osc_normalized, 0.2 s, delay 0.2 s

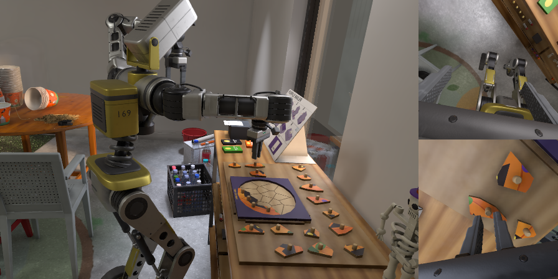R 450 -206 67, 0 0 -100, -98 -22 0, 18. L 287 184 310, 0 0 -100, 0 -100 0, 110. Base. Camera -435 -988 549, 59 73 -34, 79 -61 6

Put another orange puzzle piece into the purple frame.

[-0.001, 0.000, -0.074, 0.000, 0.000, 0.000, 0.39, 0.000, 0.000, 0.000, 0.000, 0.000, 0.000, -1.00, 0.000, 0.000, 0.000]
